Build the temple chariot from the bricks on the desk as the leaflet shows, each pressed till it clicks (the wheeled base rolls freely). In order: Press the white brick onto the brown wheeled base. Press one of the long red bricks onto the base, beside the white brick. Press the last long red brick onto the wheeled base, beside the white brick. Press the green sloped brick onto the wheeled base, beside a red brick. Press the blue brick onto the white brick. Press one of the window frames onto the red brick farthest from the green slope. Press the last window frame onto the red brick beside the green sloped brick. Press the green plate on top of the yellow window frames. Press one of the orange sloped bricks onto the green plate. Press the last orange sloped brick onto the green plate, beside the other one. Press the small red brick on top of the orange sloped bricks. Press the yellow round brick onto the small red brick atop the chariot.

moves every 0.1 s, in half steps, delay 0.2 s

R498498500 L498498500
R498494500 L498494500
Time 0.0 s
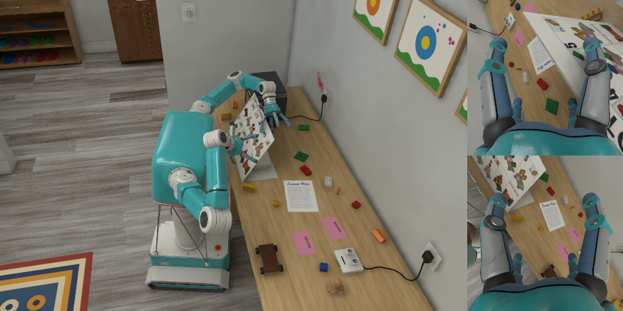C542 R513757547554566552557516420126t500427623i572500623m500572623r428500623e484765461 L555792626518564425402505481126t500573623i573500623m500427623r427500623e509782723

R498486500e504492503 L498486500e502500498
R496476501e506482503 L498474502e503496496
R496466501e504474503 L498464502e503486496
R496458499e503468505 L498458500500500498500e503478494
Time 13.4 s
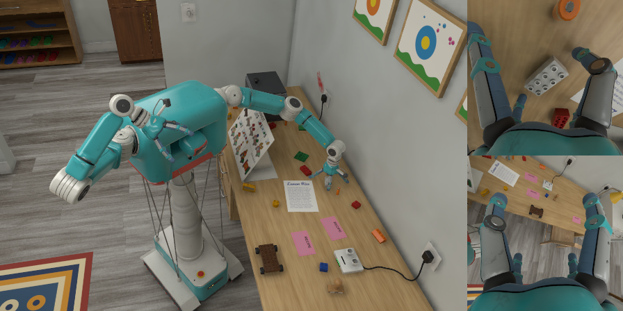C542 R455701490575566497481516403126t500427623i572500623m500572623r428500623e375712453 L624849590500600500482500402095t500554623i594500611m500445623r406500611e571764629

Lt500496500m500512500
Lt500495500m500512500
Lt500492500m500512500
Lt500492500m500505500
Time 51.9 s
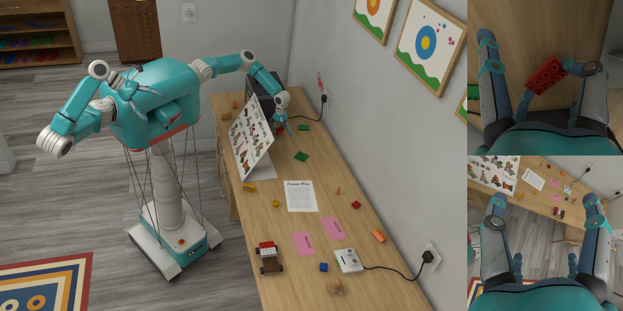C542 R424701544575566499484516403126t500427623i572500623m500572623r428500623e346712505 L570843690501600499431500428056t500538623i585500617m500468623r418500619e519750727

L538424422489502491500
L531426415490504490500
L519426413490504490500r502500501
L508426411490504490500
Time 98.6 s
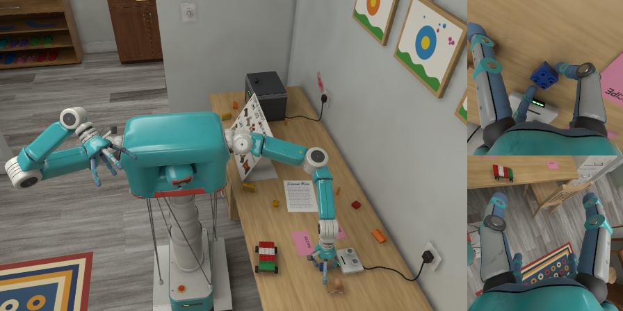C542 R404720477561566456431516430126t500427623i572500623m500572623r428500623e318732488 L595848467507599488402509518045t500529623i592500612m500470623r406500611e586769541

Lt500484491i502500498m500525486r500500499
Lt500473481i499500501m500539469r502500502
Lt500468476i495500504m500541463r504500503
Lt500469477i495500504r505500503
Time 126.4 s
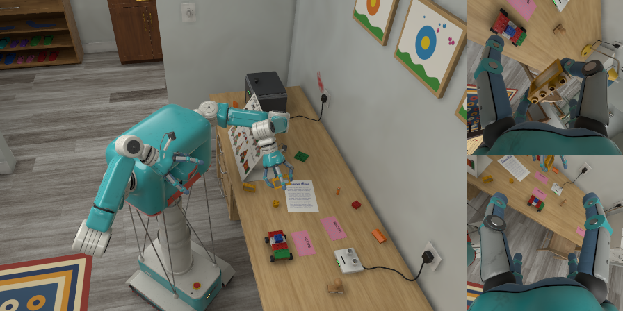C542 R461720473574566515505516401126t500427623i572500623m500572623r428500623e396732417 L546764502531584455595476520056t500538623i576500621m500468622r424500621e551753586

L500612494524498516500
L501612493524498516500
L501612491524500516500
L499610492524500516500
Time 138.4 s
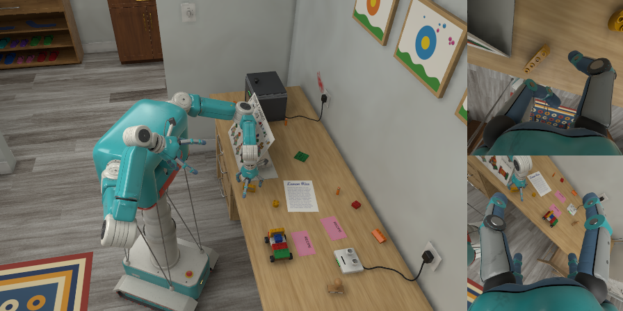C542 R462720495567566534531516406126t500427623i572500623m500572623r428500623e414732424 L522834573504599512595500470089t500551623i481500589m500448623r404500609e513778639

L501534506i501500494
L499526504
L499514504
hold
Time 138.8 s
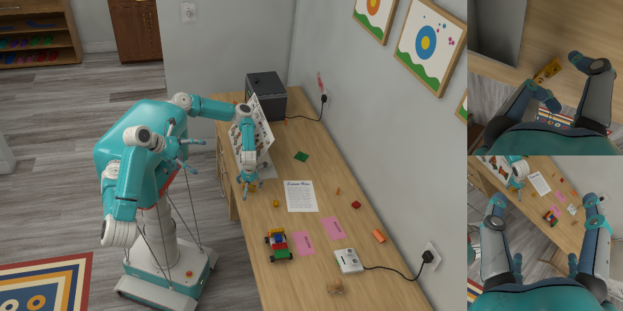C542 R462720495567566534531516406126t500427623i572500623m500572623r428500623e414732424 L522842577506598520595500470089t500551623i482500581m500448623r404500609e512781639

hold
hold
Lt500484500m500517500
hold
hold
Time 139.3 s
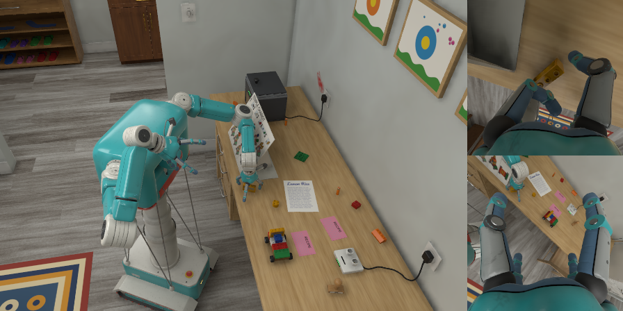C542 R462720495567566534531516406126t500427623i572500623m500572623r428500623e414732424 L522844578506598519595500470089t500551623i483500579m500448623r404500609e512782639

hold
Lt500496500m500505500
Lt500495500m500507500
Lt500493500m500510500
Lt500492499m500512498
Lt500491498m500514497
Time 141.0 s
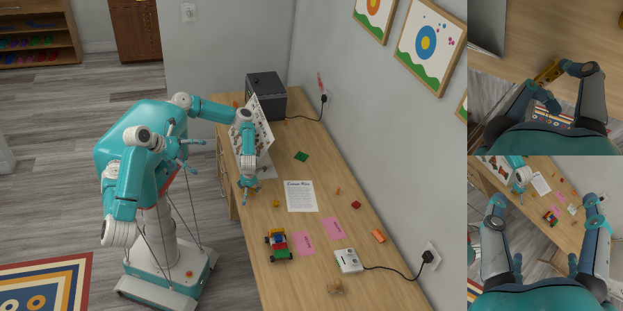C542 R462720495567566534531516406126t500427623i572500623m500572623r428500623e414732424 L521841569506598519595500470059t500536624i483500579m500464624r404500609e513781631

L498504498
hold
hold
Lt500510500m500490500
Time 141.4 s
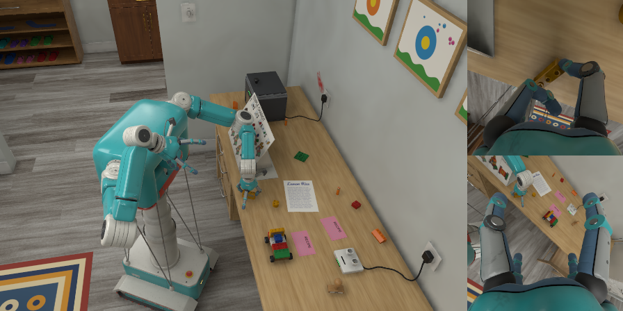C542 R462720495567566534531516406126t500427623i572500623m500572623r428500623e414732424 L521844566506598520595500470059t500536624i483500579m500464624r404500609e513783628

Lt500527498m500480500
Lt500533496m500479500
Lt500516498m500486499
Lt500496500m500498499
Lt500488502m500504499
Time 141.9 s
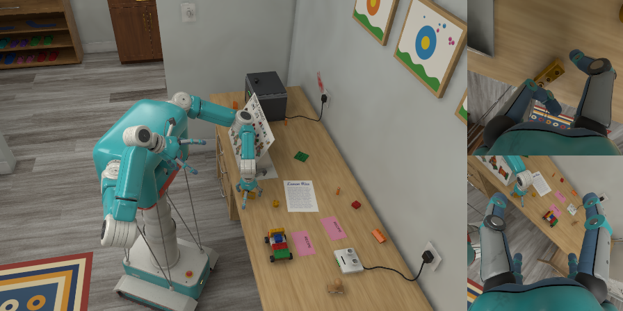C542 R462720495567566534531516406126t500427623i572500623m500572623r428500623e414732424 L521844566506598519595500470097t500559622i483500579m500448624r404500609e513783628

Lt500490501
hold
hold
hold
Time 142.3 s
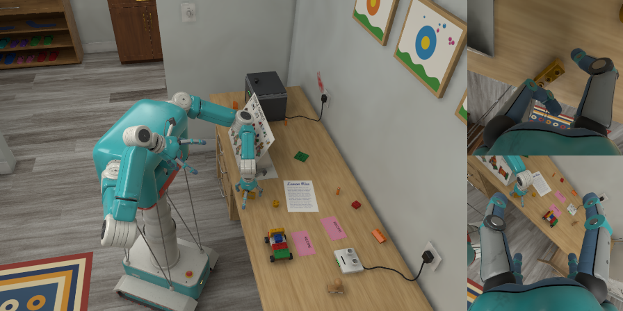C542 R462720495567566534531516406126t500427623i572500623m500572623r428500623e414732424 L521844566506598519595500470095t500555623i483500579m500447623r404500609e513783628

L498478500502502500500
L498460498
L498450498494502501500
L498446500488500504500
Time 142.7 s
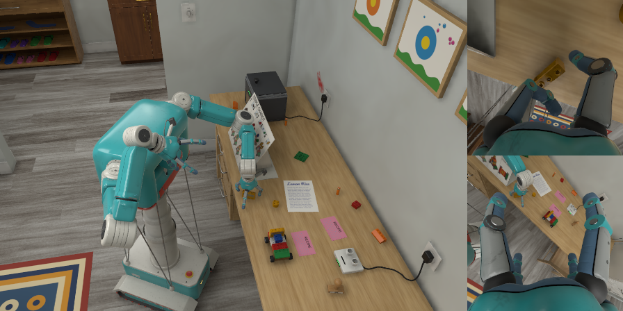C542 R462720495567566534531516406126t500427623i572500623m500572623r428500623e414732424 L521843566506598520595500469090t500552623i483500579m500448623r404500609e513782628

L499454504483500506500
L501466506479500507500
L501478508481500507500
L501486506484500504500
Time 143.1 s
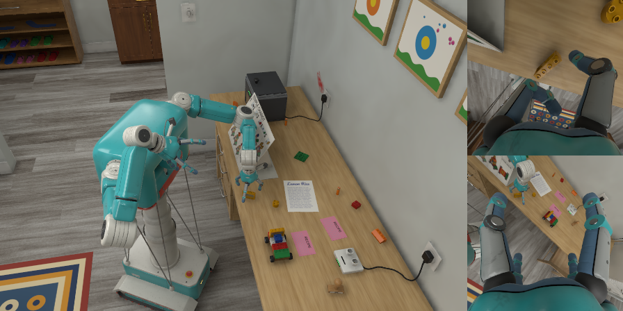C542 R462720495567566534531516406126t500427623i572500623m500572623r428500623e414732424 L521832566504599512595500469090t500552623i483500579m500448623r404500609e514778632

L501492504
L498496502498500500500
hold
hold
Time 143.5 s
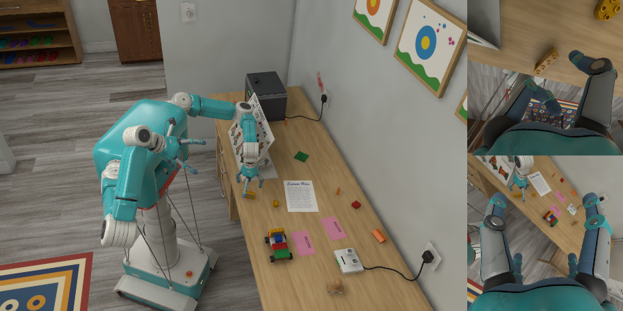C542 R462720495567566534531516406126t500427623i572500623m500572623r428500623e414732424 L521829567501600501595499469090t500552623i483500579m500448623r404500609e513777639

Lt500503500i510500522m500497500r499500499
Lt500511500i559500548m500488500
Lt500519500i607500529m500480500
Lt500515501i600500506m500486501
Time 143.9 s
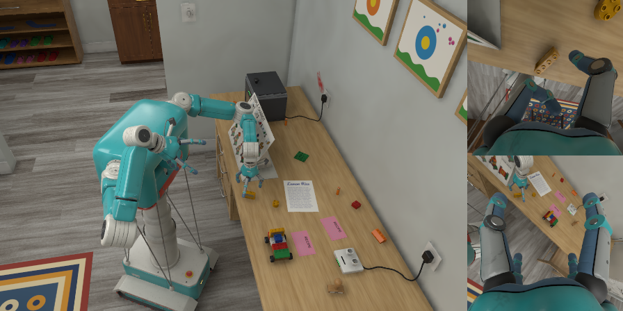C542 R462720495567566534531516406126t500427623i572500623m500572623r428500623e414732424 L521829567501600501595500469091t500552623i484500584m500448623r404500609e513777639

Lm500491500r499500499
Lt500503500
Lt500503499i510500492
Lr499500499
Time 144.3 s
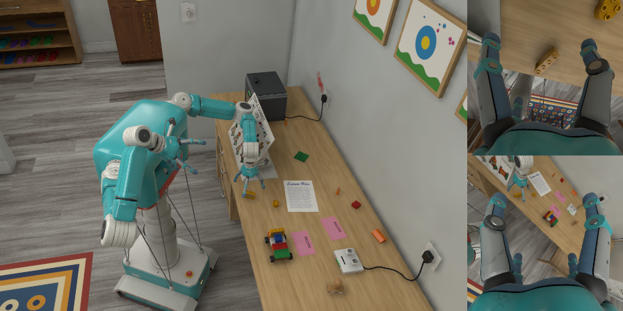C542 R462720495567566534531516406126t500427623i572500623m500572623r428500623e414732424 L521829567501600501595500469126t500571624i586500616m500429624r404500609e513777639

Lt500501500
L500502500t500495500m500504499r500500499
L500524498498498502500t500494500m500510499
L501544496t500495500m500504499
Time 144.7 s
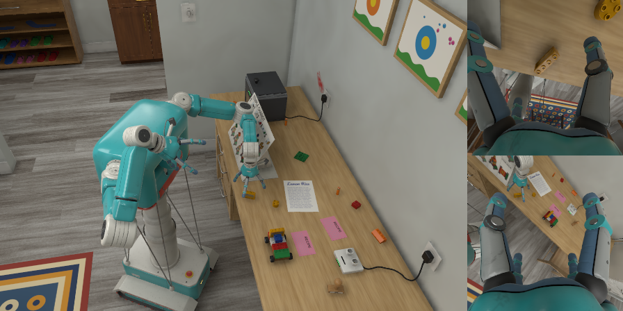C542 R462720495567566534531516406126t500427623i572500623m500572623r428500623e414732424 L521829567501600501595500469126t500574623i595500609m500428624r404500609e513777639

L502532498498498500500t500496500m500504500
Lt500496500m500502500
hold
L498496500500500500500t500498501m500506501
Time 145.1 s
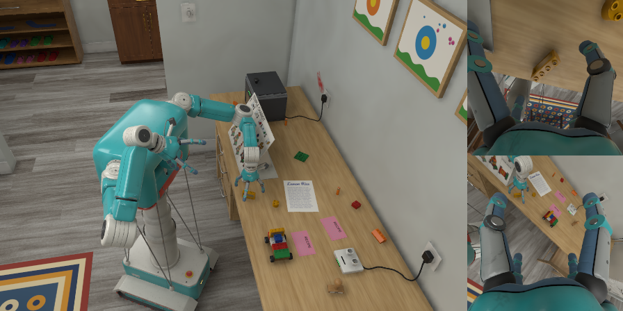C542 R462720495567566534531516406126t500427623i572500623m500572623r428500623e414732424 L521836566499600500595501470119t500567623i596500608m500435623r407500612e512781638

L498500500t500499500m500503500
L500516500t500490500m500510500
L500534500t500489499m500510499
L498544500t500491500m500511500
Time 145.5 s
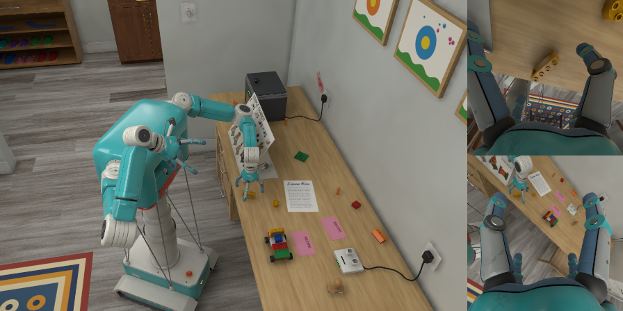C542 R462720495567566534531516406126t500427623i572500623m500572623r428500623e414732424 L521837566500600500595500470110t500563624i596500608m500440624r407500612e512781638

L498544500t500494500m500512500
L498532500t500495500m500512500
L498520500t500494500m500512500
L498508500t500493500m500512500
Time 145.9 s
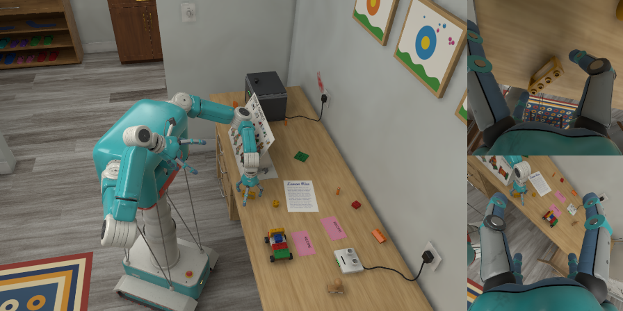C542 R462720495567566534531516406126t500427623i572500623m500572623r428500623e414732424 L522846566499600500595500470086t500552623i596500608m500452623r407500612e511785638

Lt500492500m500505500
Lt500491500m500505500
Lt500488500m500504500
Lt500493498i500500501m500511497
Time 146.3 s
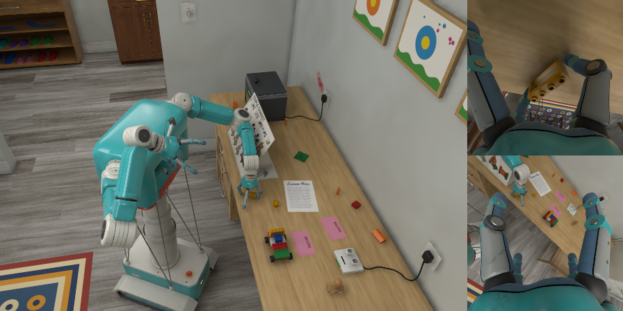C542 R462720495567566534531516406126t500427623i572500623m500572623r428500623e414732424 L521849566500600500595500470067t500545623i596500608m500464623r407500612e510787638

Lt500481494i498500502m500532486r499500499
Lt500469486i495500504m500547471r501500501
Lt500464483i495500504m500547467r504500503
Lt500463481i495500504m500547467r504500503
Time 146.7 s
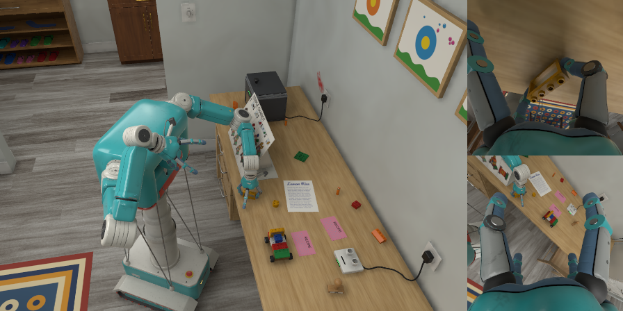C542 R462720495567566534531516406126t500427623i572500623m500572623r428500623e414732424 L521849566500600500595500470058t500538623i596500609m500467623r408500612e510787638

Lt500463482i495500504r504500503
Li495500504r505500503
Li494500504
L500490500i494500504
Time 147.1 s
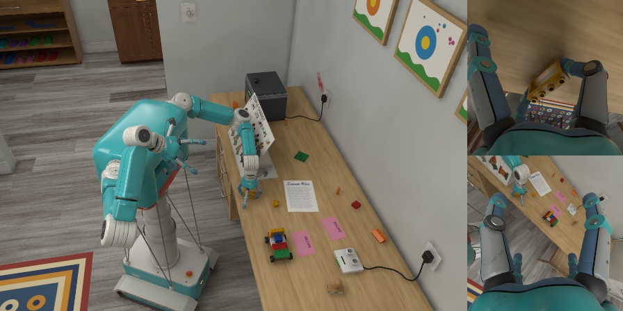C542 R462720495567566534531516406126t500427623i572500623m500572623r428500623e414732424 L521849566500600500595500470056t500537623i590500614m500468622r412500615e510787638

L502454502499494496500i494500503r504500502
L504416501497486492500i494500503r505500503
L510392503490472485500i494500503r505500503
L515384506483458480500i494500503r504500502
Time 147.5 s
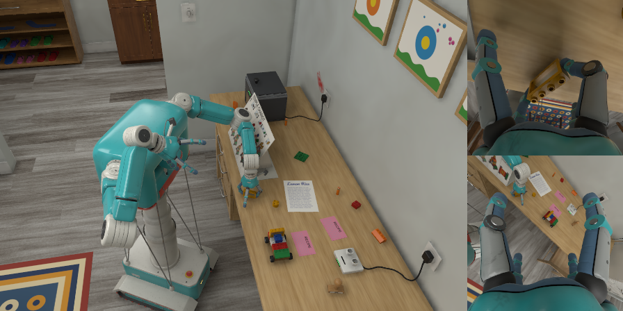C542 R462720495567566534531516406126t500427623i572500623m500572623r428500623e414732424 L521847566500600500596500471056t500537623i584500618m500468622r417500618e511785638

L517388508477450477500
L521394505473446477500
L521396505469446480500
L521398505467448480500r502500500
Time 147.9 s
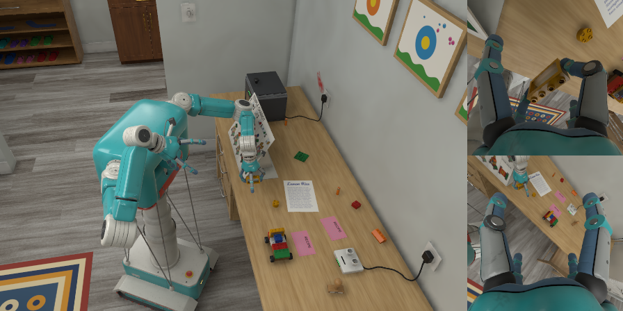C542 R462720495567566534531516406126t500427623i572500623m500572623r428500623e414732424 L525824567514599492599486496056t500537623i577500621m500468622r422500621e513776644

L521402507465450482500
L519408506464454485500
L515422504468464488500
L510442503477474493500e499482510
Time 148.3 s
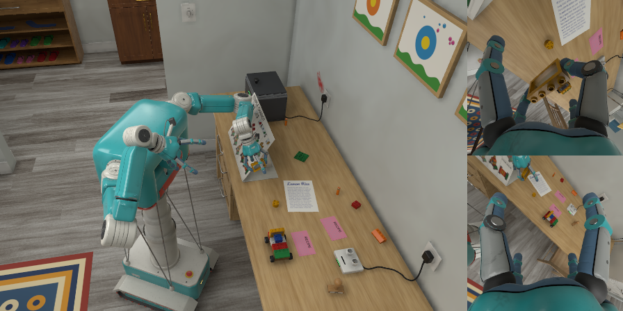C542 R462720495567566534531516406126t500427623i572500623m500572623r428500623e414732424 L531798568538590477586475544056t500537623i575500622m500468622r425500622e513770650

L506468501487486496500
L500490500496496499500
L498498500
hold
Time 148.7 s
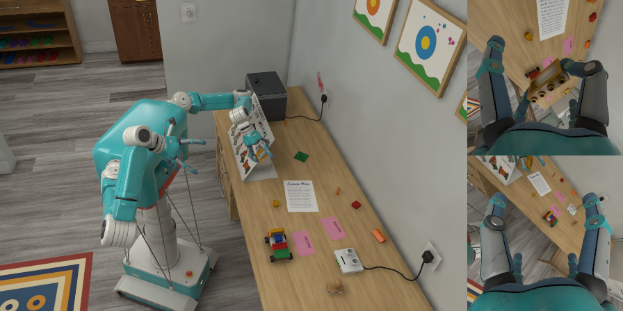C542 R462720495567566534531516406126t500427623i572500623m500572623r428500623e414732424 L534786568549582470573480565056t500537623i575500622m500468622r425500621e512766652

B500500499
B503500493
B509500480
B515499464
B521498451
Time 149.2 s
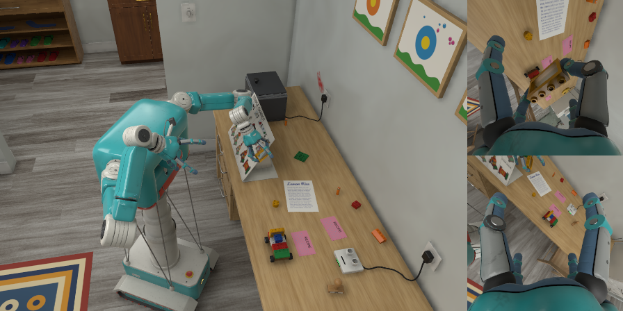C542 R462720495567566534531516406126t500427623i572500623m500572623r428500623e413732424 L534785568549582470573480565056t500537623i575500622m500468622r425500621e513766651

R499498496 L501498496 B525497442
R500498498 B529495438
B531493439
B532492445
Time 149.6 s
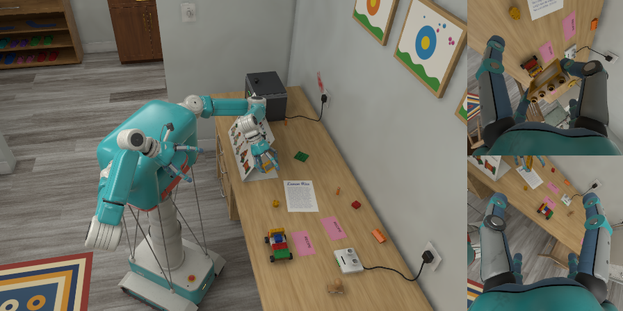C542 R459720484571566523516516403126t500427623i572500623m500572623r428500623e401732421 L542785545544582463582480553056t500537623i575500622m500468622r425500621e533766632

B532490451
L498498501 B530488456
B527486463
L498498501 B522485472
